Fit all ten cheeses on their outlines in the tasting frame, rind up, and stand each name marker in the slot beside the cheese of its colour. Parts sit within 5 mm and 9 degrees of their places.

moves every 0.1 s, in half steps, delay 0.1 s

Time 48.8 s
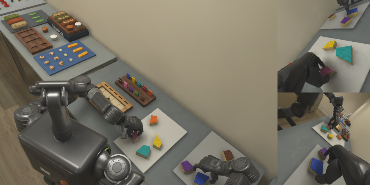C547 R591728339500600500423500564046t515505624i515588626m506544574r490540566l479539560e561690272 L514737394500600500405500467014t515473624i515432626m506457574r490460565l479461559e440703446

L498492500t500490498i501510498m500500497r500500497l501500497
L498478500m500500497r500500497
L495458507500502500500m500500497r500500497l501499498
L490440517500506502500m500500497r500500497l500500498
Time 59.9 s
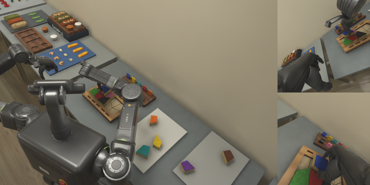C547 R468729470500600500581500558027t515518624i515576625m506545563r490543556l478542551e510676406 L391704466500600500439500421046t515495625i515411626m506457574r490460566l479461560e321679398

R501518494
R501514496
R502508498
hold
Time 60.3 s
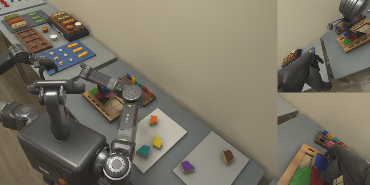C547 R468733469500600500581500558027t515518624i515576625m506545563r490543556l478542551e510678406 L391704466500600500439500421046t515495625i515411626m506457574r490460566l479461560e321679398

Rt502510499
hold
Ri500491499
Rt500504500i500496500
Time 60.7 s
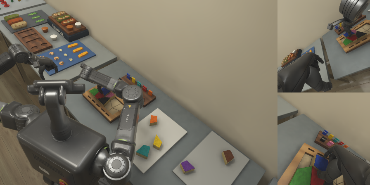C547 R468733469500600500581500558027t516518624i515575625m506545563r490543556l478542551e510679406 L391704466500600500439500421046t515495625i515411626m506457574r490460566l479461560e321679398

R500498498t499500500i500501500
Rt500499500
R500496498t500498500i501501500
R502486498t500497500i500501500 L507500497
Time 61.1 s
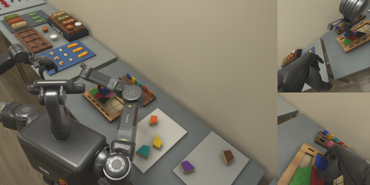C547 R468733469500600500581500558029t515517624i515577625m506545563r490543556l478542551e510679406 L391704466500600500439500421046t515495625i515411626m506457574r490460566l479461560e321679398

R502472498t500495500i500504500m500500501r500499501l500500501 L515502494500504500500
R513464494502498500500t500491500i500509500m500499505r500498504l501498503 L542508486500510500500
R526464486502494500500t500489500i500511500m500500506r500499503l500499503e529472492 L572512476500520500500
R555476467500488500500t500492500m500500506r500498506l501498505 L604516466500528500500
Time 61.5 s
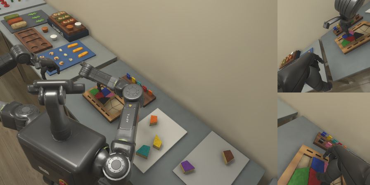C547 R469728469500600500581500559039t515510625i515584626m506544566r490542558l478541553e511676405 L396705465500600500436500424046t515495625i515411626m506457574r490460566l479461560e321679400

R582488451500482500500m500500506r500499504l500500503 L623518459500532500500
R606498438500476502500r500500504l500500503 L632518452500534500500
R619498430500472500500r500500502l500500502e640490435 L633518446500536500500
R624498427498472500500m500500501r500500502e639490419 L629518442500536500500
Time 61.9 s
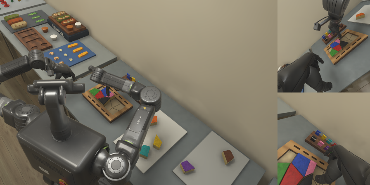C547 R485726459500600501572499569048t515504625i515590625m506544573r490541563l478540557e530673399 L419709457500600500420500439046t515495625i515411626m506457574r490460566l479461560e328683416

R622498424498472500500r500500502l501500501e631494405 L626518437500536500500e586528605
R622498424498470500500r500500502l501500501e627502389 L627516433500536498500
R624498423500470500500e617508375 L627516429500536498500
R624498423500472500500l500499501e604510363 L626518425500536500500
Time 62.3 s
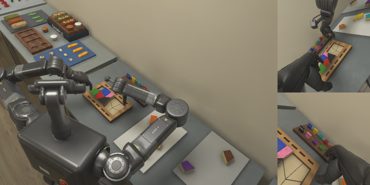C547 R508726445500600501557500582048t515504625i515590625m506544574r490541566l479540559e556672381 L443712445500600500408500460046t515495625i515411626m506457574r490460566l479461560e344689437

R624498425500472500500e592514349 L622518422500536500500
R624496425498472500500e575516343 L621516418500536500500
R624498423498472500500e560520335 L619518414500538498500
R624500423500472500500e542522332 L618518410500538498500
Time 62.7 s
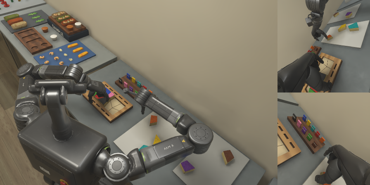C547 R532726431500600500541500591048t515504625i515590625m506544574r490541566l478539560e575675353 L467716430499600500401499483046t515495625i515411626m506457574r490460566l479461560e371693453

R624498425500470500500 L618518408500536498500
R624496427500470500500 L615516403500536498500
R624496427500472500500 L611518401500536500500
R622498426500472500500 L608518396500536498500
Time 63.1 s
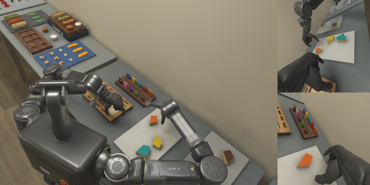C547 R556726416499600500522500598048t515504625i515590625m506544574r490541566l478539560e580679322 L490720412499600500400499509046t515495625i515411626m506457574r490460566l479461560e402696458

R620498426500470498500 L606518394500536498500
R620498426500470498500 L606518390498536498500
R619496428500470498500 L604516390498536498500e631500442
R617498428498470500500 L594516392498532498500e615476442
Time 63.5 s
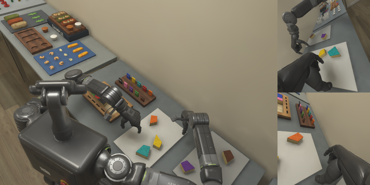C547 R580726402499600501503499600048t515504625i515590625m506544574r490541566l478539560e577684302 L512724391499600500405499532046t515495625i515411626m506457574r490460566l479461560e430698452

R619496428498470498500 L580516402500530498500e596448447
R620498426500470498500 L558514429500522498500e568444459
R617496428500470498500 L534508460498512498500e538462475
R617496428500470498500 L512504484498504498500e516482488
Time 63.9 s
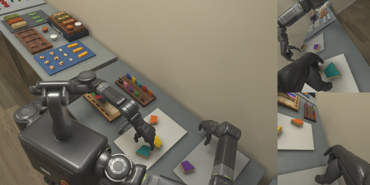C547 R604726388499600500484499599048t515504625i515590625m506544574r490541566l478539560e575684297 L527728374499600501413499549046t515495625i515411626m506457574r490460566l479461560e450690441

R617496430498470498500
R608498435498474498500 L498498502
R595500443498476500500
R569504457500482500500
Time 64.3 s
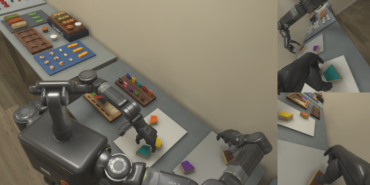C547 R626726374499600500466500594048t515504625i515590625m506544574r490541566l478539560e578684304 L528728373500600500413499550046t515495625i515411626m506457574r490460566l479461560e451688440

R538510475500490498500
R516510488
Re503492510
hold
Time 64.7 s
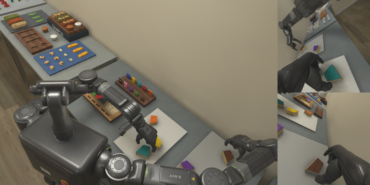C547 R634728370499600501460499592048t515504625i515590625m506544574r490541566l478539560e580684314 L528728373500600500413500550046t515495625i515411626m506457574r490460566l479461560e451688440

hold
hold
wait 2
R494496499 L494498499
R492496501
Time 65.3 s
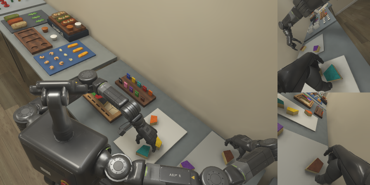C547 R634728370500600500460500592048t515504625i515590625m506544574r490541566l478539560e580682314 L528728373500600500413500550046t515495625i515411626m506457574r490460566l479461560e451688440

hold
L496498499
hold
hold
L496514499t500496500i500503500e502492498
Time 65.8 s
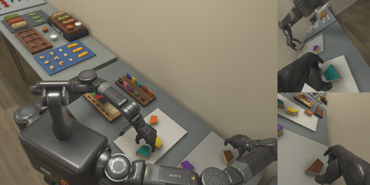C547 R634728370500600500460500592048t515504625i515590625m506544574r490541566l478539560e579682313 L527728373500600500413500550046t515495625i515411626m506457574r490460566l479461560e451688441

L496530499e500486500
L496538499t500496500e500494500
L498534500i500503500e502508498
L498526498t500498500e502514498
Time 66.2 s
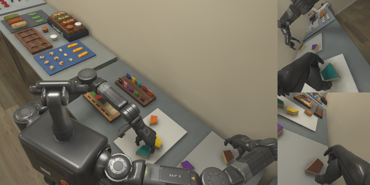C547 R634728370500600500460500592048t515504625i515590625m506544574r490541566l478539560e579682313 L527733373500600500413500550041t515492625i515414626m506457574r490460566l479461560e450686441

L498518500t500500499i500499500
L498510498t500495500i500503500m500500499r500500499l500499499
Lt500499500i500500499m500500501r500500501l500499500
Lt500498500i500501499m499500500r500501500
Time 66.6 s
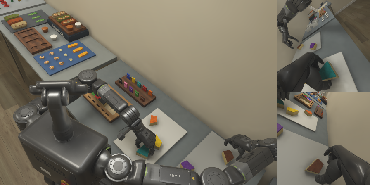C547 R634728370500600500460500592048t515504625i515590625m506544574r490541566l478539560e579682313 L527737373500600500413500550039t515489624i515415626m506457574r490460566l479461560e450689441

Lt500502500m500500501r500500501
hold
Lt500496500i500506500l500501500
hold
hold
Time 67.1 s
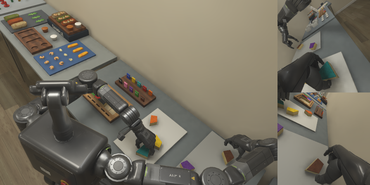C547 R634728370500600500460500592048t515504625i515590625m506544574r490541566l478539560e579682313 L527737373500600500413500550036t515488624i515418625m506457575r490460566l478461560e450689441

Lt500496500i500505500
hold
Lt500501500i500501500
Lt500496500i500504500m500500498r500500499l501500499
Lt501491499i501508499m500500497r500500497l501499497
L496490499t501490499i501509499m500500497
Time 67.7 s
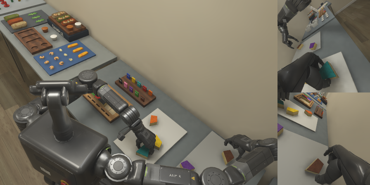C547 R634728370500600500460500592048t515504625i515590625m506544574r490541566l478539560e579682313 L527737373500600500413500550030t515485625i515424625m506457574r490460566l479461559e450689441

L496478499t501489499i501510499m500500497r500500497l501500497
L493458505500498500500m500500497r500500497l501500498
L490440515500494500500i501510499m500500497r500500497l500500498e491460507
L479440537500486500500i501511498m500500497r500500497l500500498e471448520
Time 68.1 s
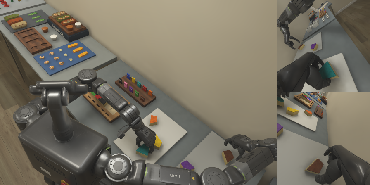C547 R634728370500600500460500592048t515504625i515590625m506544574r490541566l478539560e579682313 L527732373500600500413500549028t515483625i515424625m506456570r490460562l479461556e450687441

L460462565500476500500m500500497r500500497l500500498e447460535
L447484591500466500500e423480548
L436496612500458500500t500489498m500500497r500499497l500499498e406492551
L432498622500456500500e396496548
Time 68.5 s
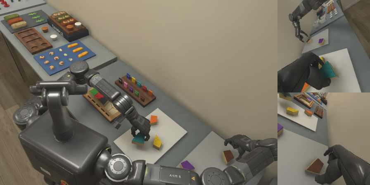C547 R634728370500600500460500592048t515504625i515590625m506544574r490541566l478539560e579682313 L519726387500600500406500533028t515483625i515425625m506456566r490460559l479460553e440680447

L432498622500456500500e393494539
L432498622500454500500i501510499m500499498r499499499l500499499
L432498622502454500500
L430498621502454502500
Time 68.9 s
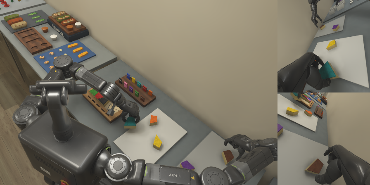C547 R634728370500600500460500592048t515504625i515590625m506544574r490541566l478539560e579682313 L507726411500600500400500503028t515483624i515424625m506456563r490459557l478459551e419679456

L430498623500454502500r500498499
L430498623500454500500e405500503
L432498622500456500500e411498498
L438496612502458500500e426494494
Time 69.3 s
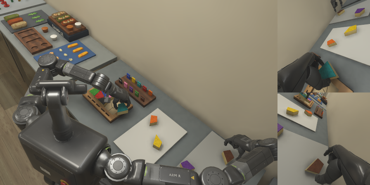C547 R634728370500600500460500592048t515504625i515590625m506544574r490541566l478539560e579682313 L494726435500600499404500473028t515483624i515424626m506455563r490457556l478459551e398680458

L444496599502462500500
L457500575502472500500
L473504545500484500500
L487506520500492500500
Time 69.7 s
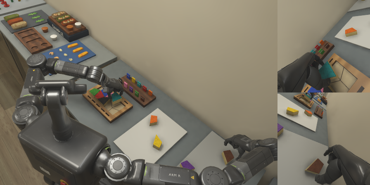C547 R634728370500600500460500592048t515504625i515590625m506544574r490541566l478539560e579682313 L484726453500600500413500452028t515483624i515424626m506455563r490457556l478459551e385680457

L495504505
L496502499
hold
hold
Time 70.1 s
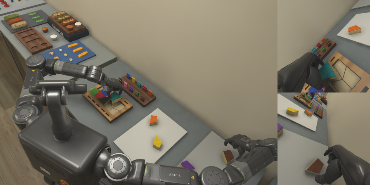C547 R634728370500600500460500592048t515504625i515590625m506544574r490541566l478539560e579682314 L483728454500600500414500450028t515483624i515424626m506455563r490457556l478459551e384681457

L498498500
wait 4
R496514499t500504500i500495500 L496500499500500498500
R496528499 L496502499501500496500
R498536500t500504500 L496506499
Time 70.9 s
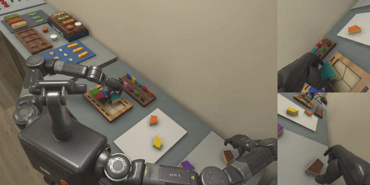C547 R634729370500600500460500592047t515505625i515588626m506544574r490541566l478539560e579683313 L483728454500600500414500450028t515483624i515424626m506455563r490457556l478459551e384681457

R498532500500500500500i500498500 L496510499
R498526500t500506500i500493500m500500499r500500498l501501498 L496516499
R496518499t500499500i500499500m500500501r500499500l501500500 L494520499
R498508500t500504500i500496500m500499500r500500499l501500500 L494520499
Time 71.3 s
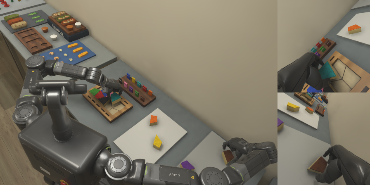C547 R634736370499600500460500592039t515509625i515583626m506544574r490541566l478539559e580685314 L483730454502600500414501450028t515483624i515424626m506455563r490457556l478459551e383683457

Rt500499500i500503500m500500501r500500501l500500501 L496518499
L498516500
R496496499 L498516502
L497512504
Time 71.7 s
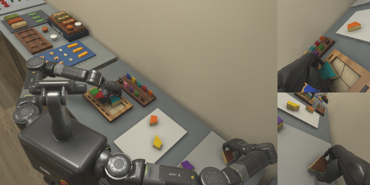C547 R634737370500600500460500592038t515510625i515583626m506544574r490540566l479539560e580685314 L483734454502600500414501450028t515483624i515424626m506455563r490457556l478459551e382685457

L498508502
L498504500
hold
hold
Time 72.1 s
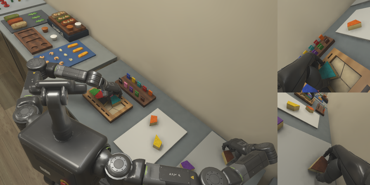C547 R634737370500600500460500592039t515510625i515584626m506544574r490540566l479539560e580685314 L483737455502600500414501450028t515483624i515424626m506455563r490457556l478459551e382686457

R498498500t500503500i500498500 Lt501493499i501508499
R496500499t500505500i500495500 L496496499t500498500i500503500
Lt500501500i500499500
Rt500504500i500495500 L498494500t500501500i500499500
R498496500t500503500i500495500 L498480498t500501500i500498500
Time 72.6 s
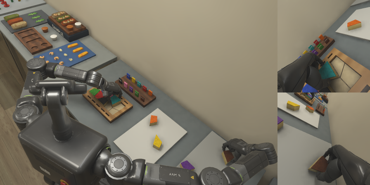C547 R634738370500600500460500592033t515513625i515580626m506544574r490540566l479539560e580686314 L483736455502600500414501450030t515484624i515423626m506455563r490457556l478459551e382686457

Rt500503500i500495500 L496462499t500502500i500498500
Ri500497500 L482434501500498500500t500505500i500494500m500500502r500501501l500501501e484462496
R496494499t500507499i500493499m500500497r500500498l500500498 L461416507500494500500m500501506r500500503l501502503e469454490
R496480499t501510498i501491498r500500497l501500497 L424424511500486500500i500497500r500502506l501502505e432462478
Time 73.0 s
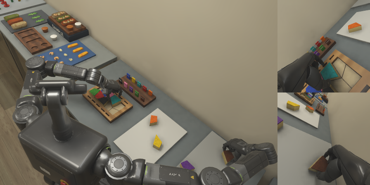C547 R634738370500600500460500592031t515514625i515577626m506544574r490540566l479539560e580686314 L482730455502600500414501449034t515487624i515420626m506455563r490457556l478459551e381683457

R494464499m500500497r500500497 L391454517500480500500m500500506r500501503e400486466
R483446506500502500500t500511499i501489499m500500497r500500497l501501497 L361480525500474500500m500500506r500503504e376502448
R467440516500506500500i501489499m500500497r500500497 L351494525500472502500r500502504l500500502e374510436
R439454532500512500500m500500497r500500497l500500498 L351496525500472502500e376508422
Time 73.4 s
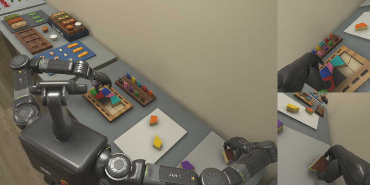C547 R633733371499600500460500592030t515516624i515576625m506544571r490540563l479540556e579684313 L464720458502600500421502439038t515490624i515417626m506456571r490459561l479461556e364679450

R413480544498518500500m500500497r500500497l500500498 L359498523498474502500m500500501l500500502
R387494555500522500500 L370496522498476502500r500499501
R372498563500524500500m500500497r500501497l500501498 L382500520500478502500r500499501l500500502
R367496568502526500500 L417500515500484502500
